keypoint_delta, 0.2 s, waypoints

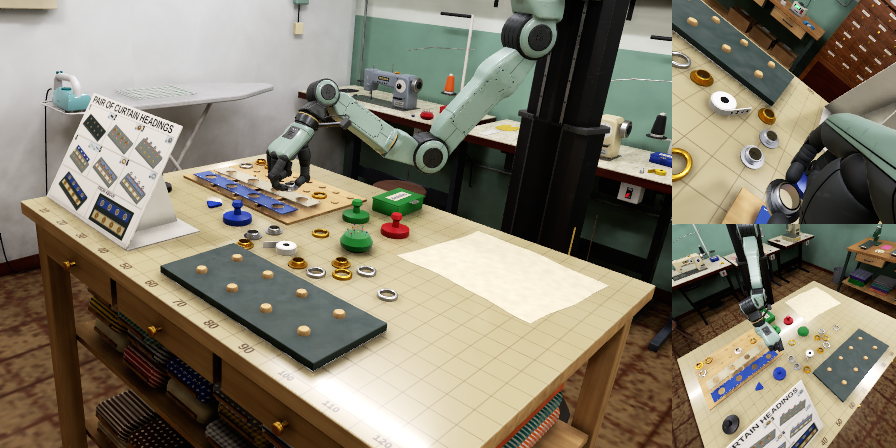R -83 511 1482, 0 100 1, -68 1 -73, 21, tips 23 28 129, 22 84 131, 8 53 80, -14 50 71. Base. Camera 595, 3 37 93, 100 -7 0

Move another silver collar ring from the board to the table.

R517501452494501498504500500t500502499i500497499m500500500r500500501 B500500500
